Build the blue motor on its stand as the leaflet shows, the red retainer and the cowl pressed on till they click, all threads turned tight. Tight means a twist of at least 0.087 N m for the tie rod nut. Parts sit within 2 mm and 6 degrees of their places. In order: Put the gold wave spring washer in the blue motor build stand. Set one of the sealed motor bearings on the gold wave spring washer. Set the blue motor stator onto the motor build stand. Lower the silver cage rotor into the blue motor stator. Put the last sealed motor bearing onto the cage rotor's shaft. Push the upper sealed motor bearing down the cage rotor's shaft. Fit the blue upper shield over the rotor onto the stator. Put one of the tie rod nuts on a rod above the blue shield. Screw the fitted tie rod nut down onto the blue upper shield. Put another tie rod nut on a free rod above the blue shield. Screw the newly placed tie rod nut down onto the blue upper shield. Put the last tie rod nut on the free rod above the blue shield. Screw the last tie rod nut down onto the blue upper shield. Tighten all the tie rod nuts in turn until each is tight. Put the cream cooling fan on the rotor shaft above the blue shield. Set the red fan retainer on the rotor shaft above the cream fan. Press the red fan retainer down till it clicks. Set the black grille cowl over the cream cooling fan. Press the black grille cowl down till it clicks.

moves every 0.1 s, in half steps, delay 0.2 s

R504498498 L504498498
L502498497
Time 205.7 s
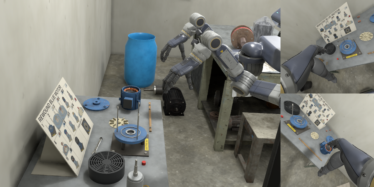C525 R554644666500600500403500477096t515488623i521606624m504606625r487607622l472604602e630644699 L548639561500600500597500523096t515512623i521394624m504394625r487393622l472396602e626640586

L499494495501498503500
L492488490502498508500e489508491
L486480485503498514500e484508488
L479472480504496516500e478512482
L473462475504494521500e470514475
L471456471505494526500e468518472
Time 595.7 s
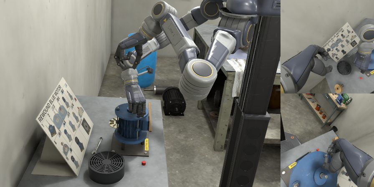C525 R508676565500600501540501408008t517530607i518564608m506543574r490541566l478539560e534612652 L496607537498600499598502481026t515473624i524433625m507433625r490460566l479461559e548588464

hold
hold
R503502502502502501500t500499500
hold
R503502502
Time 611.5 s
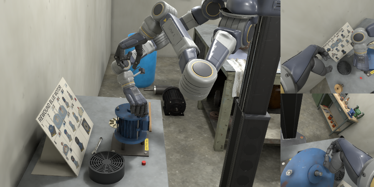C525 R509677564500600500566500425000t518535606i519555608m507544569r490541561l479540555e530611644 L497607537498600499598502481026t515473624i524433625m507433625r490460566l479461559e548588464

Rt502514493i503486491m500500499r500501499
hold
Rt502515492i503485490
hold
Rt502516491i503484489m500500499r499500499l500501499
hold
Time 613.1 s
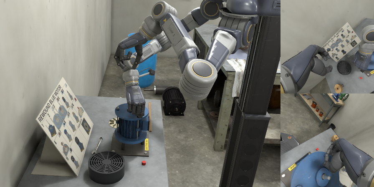C525 R508677565500600501533500406000t518535606i519556608m507544566r490542558l479541553e537615652 L496607537498600499598502481026t515473624i524433625m507433625r490460566l479461559e548588464

R502502504500538500500t503522485i505478483r500500499
R502502504500538500500
R502502504500538500500t504523484i506477482m500500499r500500499
R502502504500538500500e524514510
R502502504500538500500t504524483i506476481
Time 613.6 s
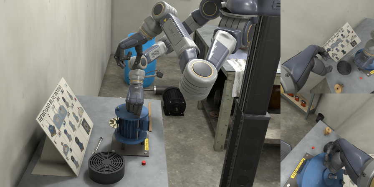C525 R508677565500600501494501400000t517536606i519556609m507545565r490542557l478541552e544619657 L497607537498600499598502481026t515473624i524433625m507433625r490460566l479461559e548588464

R502502504500540500500
R502502504500538500500t504525481i506476479m500500499r500501499l500501499
R502502504500526500500
hold
hold
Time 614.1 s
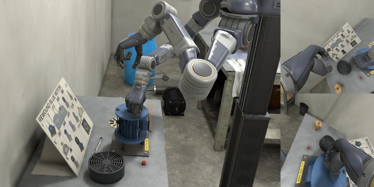C525 R508677565500600500461500408000t517536606i519556609m507545563r490543557l478541551e553625658 L497607537498600499598502481026t515473624i524433625m507433625r490460566l479461559e548588464

R503502502500514500500
R503502502500528500500
R503502502500532500500
R503502502500530500500
R503502502500520500500
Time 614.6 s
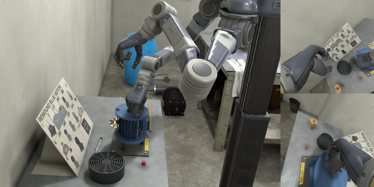C525 R508677565500600500447500415000t517536606i519556609m507545563r490543556l478542551e557628657 L496607537498600499598502481026t515473624i524433625m507433625r490460566l479461559e548588464

hold
hold
R503502502500514500500
R503502502500528500500
R503502502501532498500
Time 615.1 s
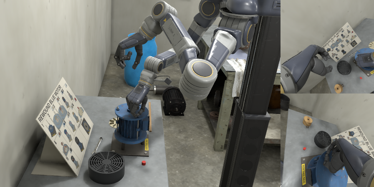C525 R508677565500600500437500423000t517536606i519556609m507545563r490543556l478542551e562631654 L496607537498600499598502481026t515473624i524433625m507433625r490460566l479461559e548588464

R503502502501530498500e520512479
R503502502500520500500
hold
hold
Rt503520487i504480485
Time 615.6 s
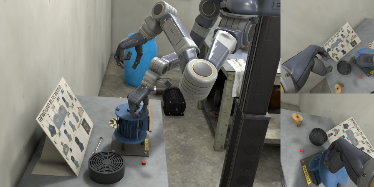C525 R508677566500600501421500439000t517536606i519556609m507545563r490543556l478542551e568635649 L497607537498600499598502481026t515473624i524433625m507433625r490460566l479461559e548588464

Rt501507496i501492496
Rt500499500i500501500
Rt500498500i500502500
Rt500496500i500504500
Rt500495501i500505500
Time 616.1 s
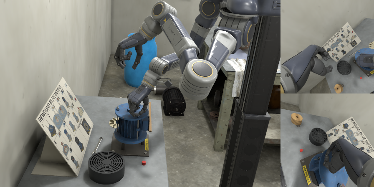C525 R508677566500600501421500439000t517535606i518556609m507545563r490543556l478542551e569635649 L496607537498600499598502481026t515473624i524433625m507433625r490460566l479461559e548588464

Rt500495500i499508499m500499505r500498503l501498502
Rt500498500i499507499m500498507r500499503l500499503
Ri499503500m499499509r500498506l501498506
Rr500499503l500499504
Rm500501504r500500502
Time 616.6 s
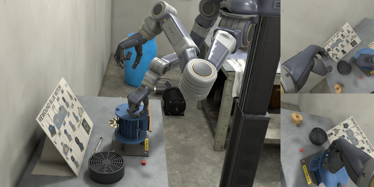C525 R508677566500600501421501439009t517530606i518565608m507543568r490542559l478540553e569635649 L496607537498600499598502481026t515473624i524433625m507433625r490460566l479461559e548588464

Ri500499500m500500502r500500502l500500502
hold
Rm500500501r500500502
Rr500500502l501500502
R502500501500494500500
R502500501500470500500
R502500501500446500500r500499501
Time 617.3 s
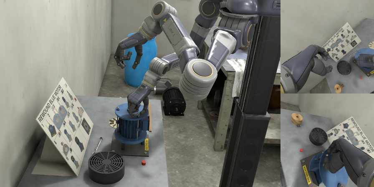C525 R508677566500600501421501439008t517530606i518564608m506543574r490541564l478540558e569635649 L496607537498600499598502481026t515473624i524433625m507433625r490460566l479461559e548588464

R501500503500434500500
R502500501498432499500
R502500501498432499500
R503498499498432499500
R501498498500432500500
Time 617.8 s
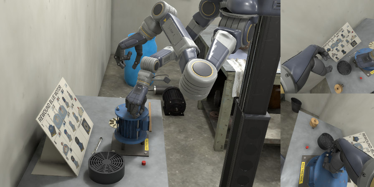C525 R508678565500600501457501410008t517530606i518564608m506543574r490540566l479539559e555626658 L496607537498600499598502481026t515473624i524433625m507433625r490460566l479461559e548588464

R501498498500436500500
R503496499498460499500
R504496500498486499500
hold
R503500502
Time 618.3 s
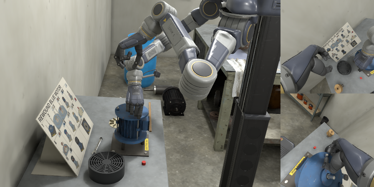C525 R508677565500600501512501401008t517530606i518564608m506543574r490540566l479539559e540616656 L496607537498600499598502481026t515473624i524433625m507433625r490460566l479461559e548588464

hold
hold
Rt500504500i500495500
Rt500505500i501494500
hold
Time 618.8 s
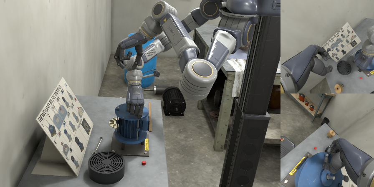C525 R508677565500600501513501401008t517530606i518564608m506543574r490540566l479539559e540616656 L496607537498600499598502481026t515473624i524433625m507433625r490460566l479461559e548588464

Ri501494500
Rt500499500i500499499
Rt501503497i501493496m500500499r500500499l500500499
Rt502513492i503486490m500500497r500500497l500500497
Rt503521486i505478484
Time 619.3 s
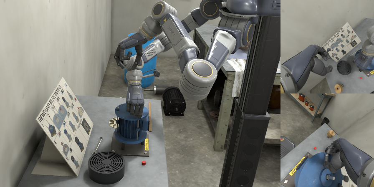C525 R508677565500600501513501401001t517534607i518558609m506543574r490540566l479539559e540616656 L496607537498600499598502481026t515473624i524433625m507433625r490460566l479461559e548588464

Rt503521486i505479484m500500497r500500497
Rt503524484i505477483m500500497r500500497l501501498
Rt503525483i505476482m500500497l501501498
Rm500500497r500500497l501501498
Ri505476481m500500497r500500497l500500498
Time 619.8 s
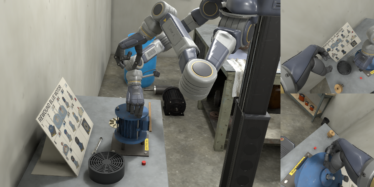C525 R508677565500600501513501401000t518536606i519556608m507544570r490540561l479540556e540616656 L496607537498600499598502481026t515473624i524433625m507433625r490460566l479461559e548588464

hold
Rt503525481i505476480m500500497r500501497l500500498
hold
hold
Rm500501498r499501499l500501499
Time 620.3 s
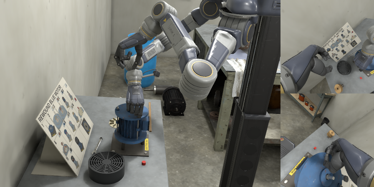C525 R508677565500600501513501401000t518536607i519556608m507544566r490540558l479540553e540616656 L496607537498600499598502481026t515473624i524433625m507433625r490460566l479461559e548588464

hold
hold
Rr500502499l500501499
hold
hold
hold
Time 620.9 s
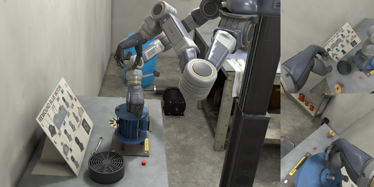C525 R508677565500600501513501401000t518536607i519556609m507545563r490542556l478542551e540616656 L496607537498600499598502481026t515473624i524433625m507433625r490460566l479461559e548588464

hold
hold
hold
hold
hold
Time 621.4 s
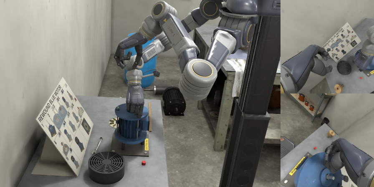C525 R508677565500600501513501401000t518536607i519556609m507545563r490543556l478542551e540616656 L496607537498600499598502481026t515473624i524433625m507433625r490460566l479461559e548588464

hold
hold
hold
R502502504500516500500
R502502504500532500500e517508515
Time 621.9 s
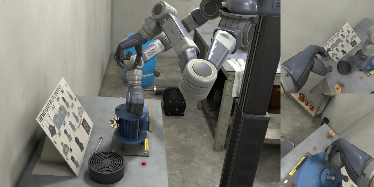C525 R508677565500600501513501401000t518536607i519556609m507545563r490543556l478542551e540616656 L496607537498600499598502481026t515473624i524433625m507433625r490460566l479461559e548588464

R501500503499538502500
R501500503499538502500
R501502503500538500500
R501502503500538500500
R502500504500538500500
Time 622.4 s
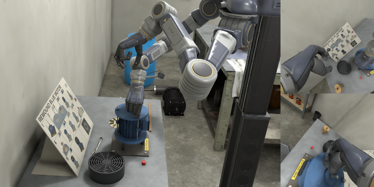C525 R508677565500600500487500401000t518536607i519556609m507545563r490543556l478542551e545619659 L497607537498600499598502481026t515473624i524433625m507433625r490460566l479461559e548588464

R502500504500538500500
R503502502500538500500
R503502502500538500500
R503500502500536500500e533526480
R503500502503536499500
